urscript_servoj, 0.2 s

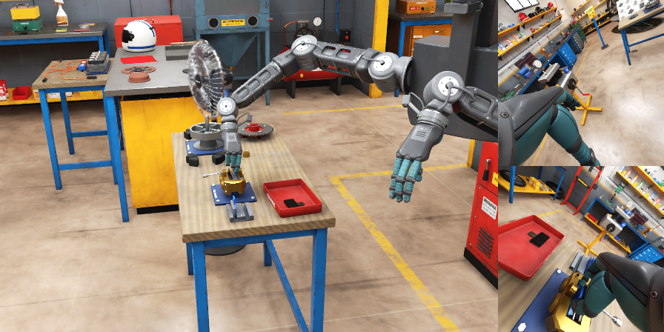R joints 43 100 -81 75 153 -56 -105, 329 -666 98, 2 -4 -100, 65 76 -2, 16, tips 15 25 124, 15 69 125, 6 44 67, -10 42 60. L joints 76 30 -60 102 48 -97 58, 584 86 347, 0 0 -100, -100 0 0, 96, tips 15 12 123, 21 -106 124, 4 -106 125, -13 -107 122. Torso joints 381. Camera 1613 518 850, -69 -60 -39, -65 76 -2
servoj([0.7556, 1.7520, -1.4118, 1.3158, 2.6698, -0.9855, -1.8371]) # right
rq_move(212) # right
set_thumb([0.015, 0.025, 0.124]) # right
set_index([0.015, 0.069, 0.125]) # right
set_middle([0.006, 0.044, 0.067]) # right
set_ring([-0.010, 0.042, 0.060]) # right
servoj([1.3295, 0.5206, -1.0461, 1.7868, 0.8424, -1.6985, 1.0105]) # left
rq_move(0) # left
set_thumb([0.015, 0.012, 0.123]) # left
set_index([0.021, -0.106, 0.124]) # left
set_middle([0.004, -0.106, 0.125]) # left
set_ring([-0.013, -0.107, 0.122]) # left
set_torso([0.381])

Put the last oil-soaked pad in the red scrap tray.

servoj([0.7596, 1.7079, -1.3865, 1.2465, 2.6465, -1.0382, -1.8223]) # right
rq_move(209) # right
set_index([0.015, 0.070, 0.125]) # right
set_middle([0.006, 0.045, 0.069]) # right
set_ring([-0.010, 0.041, 0.065]) # right
servoj([1.3298, 0.5203, -1.0461, 1.7860, 0.8424, -1.6982, 1.0100]) # left
